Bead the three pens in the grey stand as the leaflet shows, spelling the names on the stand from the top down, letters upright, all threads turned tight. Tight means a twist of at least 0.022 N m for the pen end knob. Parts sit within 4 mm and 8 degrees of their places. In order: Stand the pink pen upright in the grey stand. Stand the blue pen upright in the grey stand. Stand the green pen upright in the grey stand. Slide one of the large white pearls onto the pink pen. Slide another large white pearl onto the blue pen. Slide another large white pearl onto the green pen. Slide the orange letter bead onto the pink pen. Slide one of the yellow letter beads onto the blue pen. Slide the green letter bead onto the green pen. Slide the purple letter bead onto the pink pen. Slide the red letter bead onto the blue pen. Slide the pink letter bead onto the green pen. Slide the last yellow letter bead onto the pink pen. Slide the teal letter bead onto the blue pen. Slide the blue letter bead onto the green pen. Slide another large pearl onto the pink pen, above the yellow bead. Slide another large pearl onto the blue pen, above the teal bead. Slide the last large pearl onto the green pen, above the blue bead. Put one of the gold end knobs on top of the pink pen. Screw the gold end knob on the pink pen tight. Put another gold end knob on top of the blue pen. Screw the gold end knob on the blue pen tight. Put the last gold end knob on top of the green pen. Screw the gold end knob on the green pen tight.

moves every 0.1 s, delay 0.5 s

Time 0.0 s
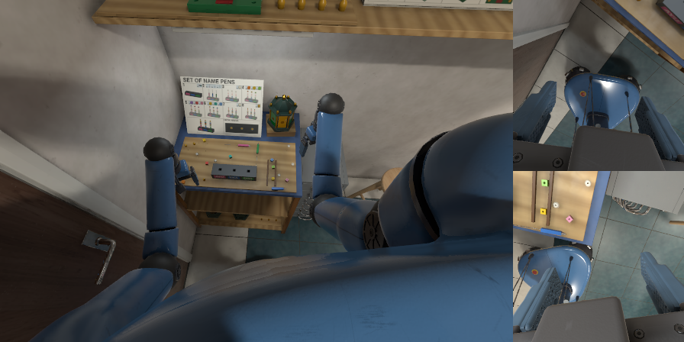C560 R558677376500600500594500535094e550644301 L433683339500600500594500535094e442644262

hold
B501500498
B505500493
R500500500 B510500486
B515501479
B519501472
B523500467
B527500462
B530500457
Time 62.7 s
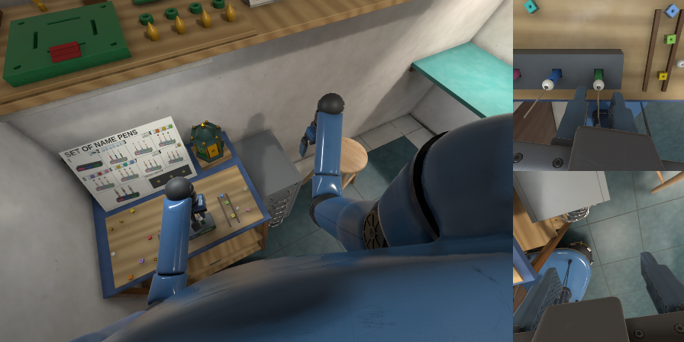C560 R558678376500600500594500535094e550644301 L446696316500600500597500526029e446651237

L454513465503497501500
L457523467503497502500
L459529468503497502500
L460531469502497502500
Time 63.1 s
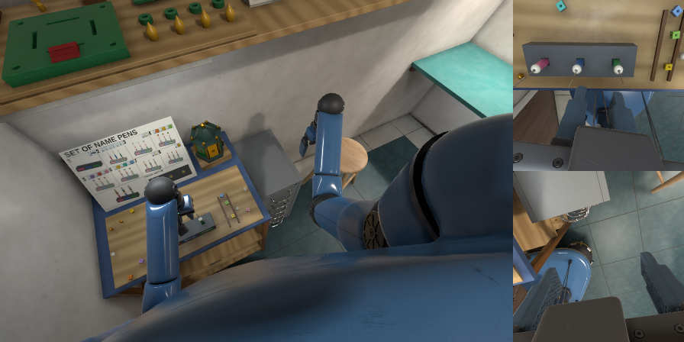C560 R558678376500600500594500535094e550644301 L437686309499600503596500528029e445651231

L460531469502497502500
L459531468503497502500
L459531468503496503500
L460531469502497503500
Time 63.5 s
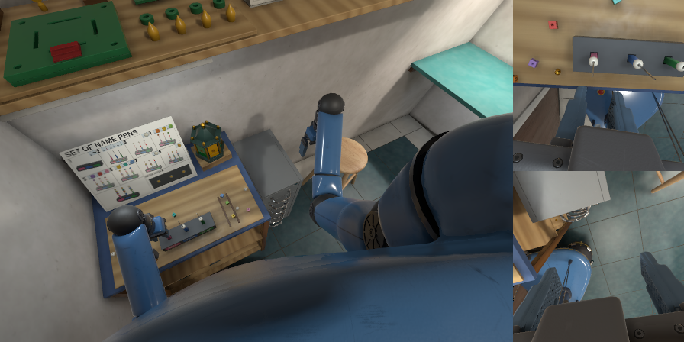C560 R558677377500600500594500535094e551644301 L417691294498600508595499532029e449651218

L464529472502497502500
L469526476502497502500
L481522485
L492518493
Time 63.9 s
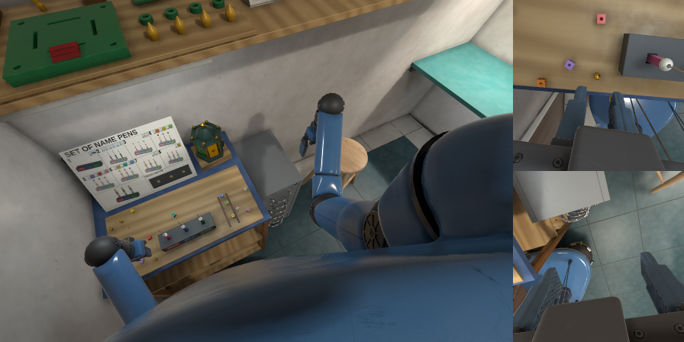C560 R558677377500600500594500535094e550644301 L399704281496599512593499536029e456650215

L497511498
hold
hold
hold
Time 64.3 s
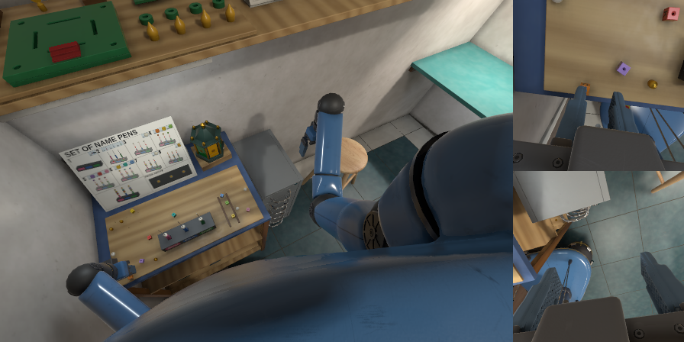C560 R558678376500600500594500535094e550644301 L384717269494598516591499540029e457651220

L500507500
L500514500
L500513500
L500510500500499500482
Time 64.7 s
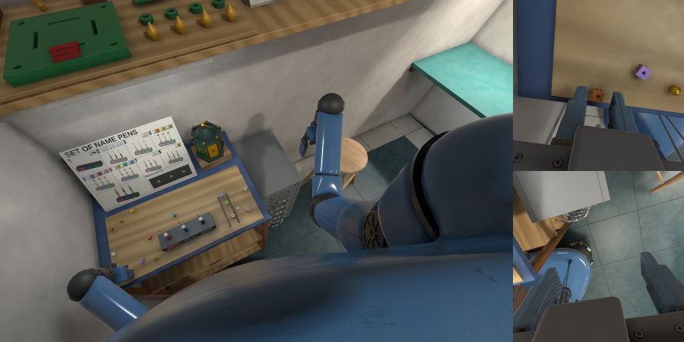C560 R558677376500600500594500535094e550644301 L382722267493598516591500541029e456651221

L500506500
L500502500
hold
hold
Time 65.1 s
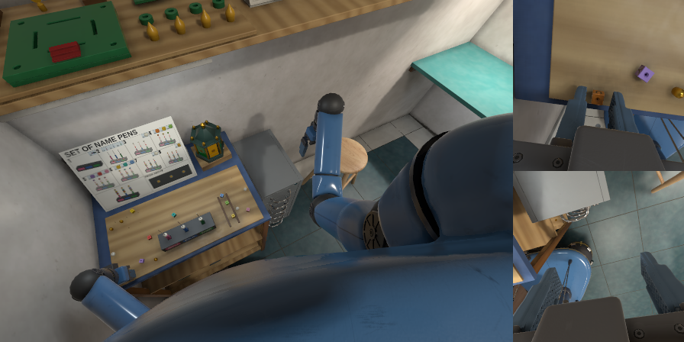C560 R558678377500600500594500535094e550644301 L382725267493598516591500541029e455651222

hold
L501491500
L503481502500500500496
L509472510
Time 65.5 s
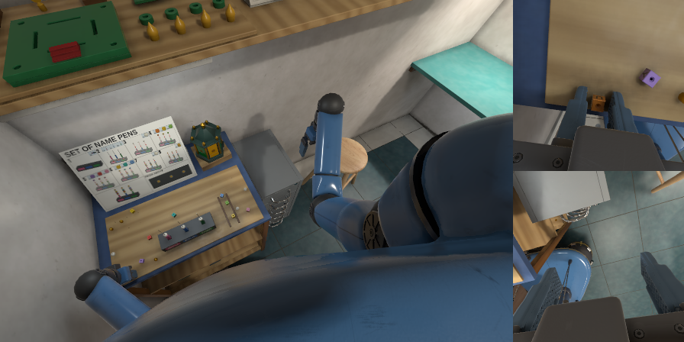C560 R558678376500600500594500535094e550644301 L382728268493598516591500542020e455651222

L517466519500499500500
L524463526
L529462529501498499500
L530462531501498499500
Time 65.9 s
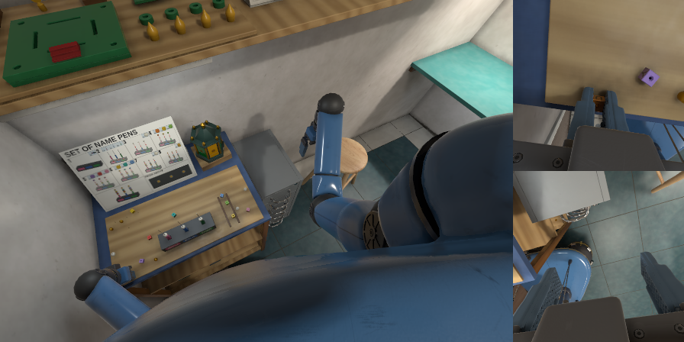C560 R558678376500600500594500535094e550644301 L382726267493598516591500542014e455651222

L530462532500498499500
L529461532
L529463532501499499500
L528471530501499499500
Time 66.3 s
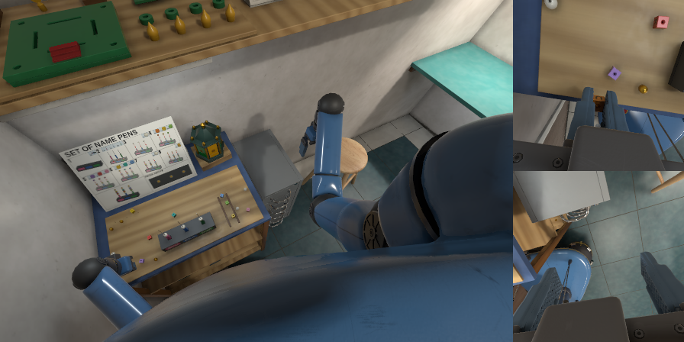C560 R558678377500600500594500535094e550644301 L389712275492598515591501543014e457650218

L526480527500499499500
L520489521
L513496515
L507499508
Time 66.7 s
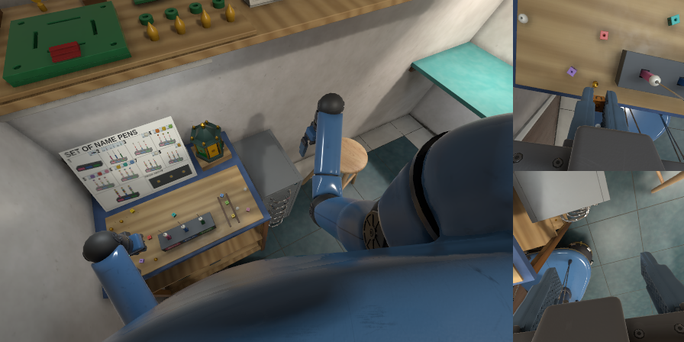C560 R558677377500600500594500535094e550644301 L402695288491598515589501545014e453651216

hold
hold
hold
L500506500
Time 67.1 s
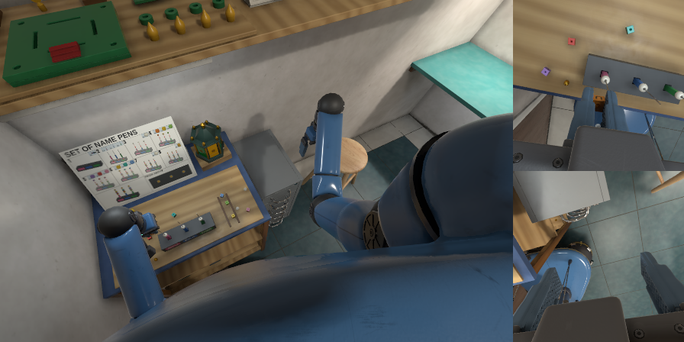C560 R558678376500600500594500535094e550644301 L413686300491598515589501546014e448651221

L499511500
L499511500
L500509500
L500510500
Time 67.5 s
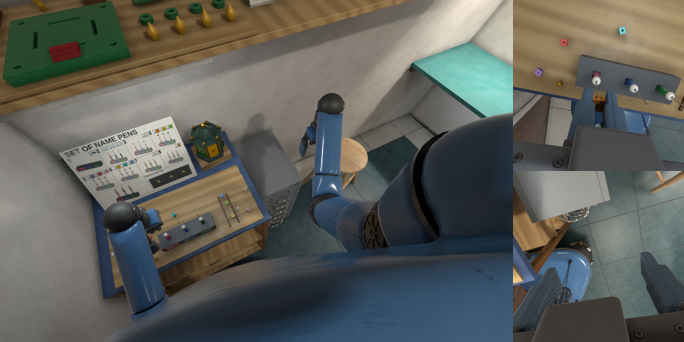C560 R558678376500600500594500535094e550644301 L415685302492598515589500546014e448651222

L500513500
L500521500
L500528500
L500526499
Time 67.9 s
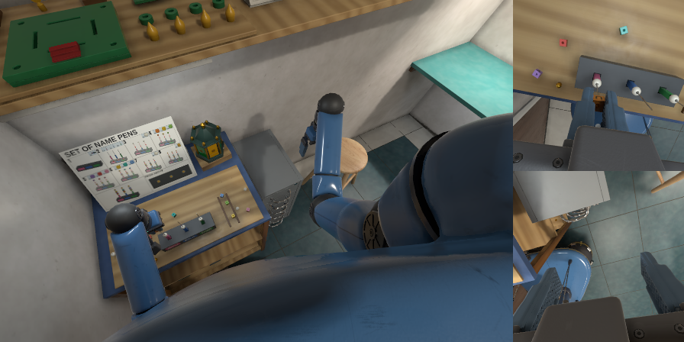C560 R558678376500600500594500535094e550644301 L414689302492598515589500546014e448651221

L500520499
L500511500
hold
hold
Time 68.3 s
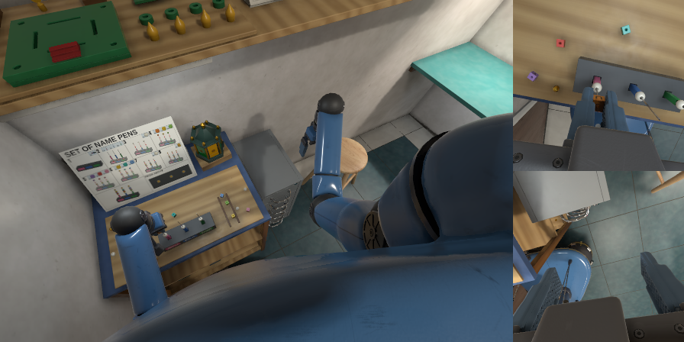C560 R558677377500600500594500535094e550644301 L414696302492599515589500546014e448651220

hold
L500500500500500500514
L500499500
hold
